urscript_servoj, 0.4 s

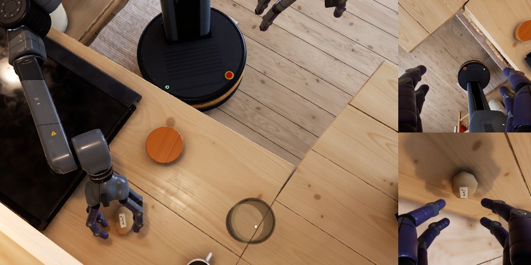R joints 72 53 -67 70 -115 53 108, 875 -357 72, 67 0 -74, 0 100 0, 71, tips 22 -47 176, 22 43 176, -22 43 176, -22 -43 176. L joints 154 46 -128 94 -49 101 -52, 504 180 386, 0 0 -100, 0 -100 0, 151, tips 22 88 176, 22 -88 176, -22 -88 176, -22 88 176. Torso joints 598. Camera 945 -141 1101, -27 5 -96, 20 98 -1
servoj([1.2500, 0.9257, -1.1669, 1.2242, -2.0067, 0.9330, 1.8832]) # right
rq_move(136) # right
set_thumb([0.022, -0.047, 0.176]) # right
set_index([0.022, 0.043, 0.176]) # right
set_middle([-0.022, 0.043, 0.176]) # right
set_ring([-0.022, -0.043, 0.176]) # right
servoj([2.6834, 0.7954, -2.2342, 1.6449, -0.8564, 1.7569, -0.9097]) # left
rq_move(0) # left
set_thumb([0.022, 0.088, 0.176]) # left
set_index([0.022, -0.088, 0.176]) # left
set_middle([-0.022, -0.088, 0.176]) # left
set_ring([-0.022, 0.088, 0.176]) # left
set_torso([0.598])

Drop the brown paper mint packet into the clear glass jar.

servoj([1.2165, 0.9053, -1.2028, 1.1856, -2.0126, 0.8599, 1.8880]) # right
rq_move(133) # right
set_thumb([0.022, -0.046, 0.176]) # right
set_index([0.022, 0.046, 0.176]) # right
set_middle([-0.022, 0.046, 0.176]) # right
set_ring([-0.022, -0.046, 0.176]) # right
servoj([2.6838, 0.7982, -2.2349, 1.6490, -0.8578, 1.7550, -0.9087]) # left
set_torso([0.600])
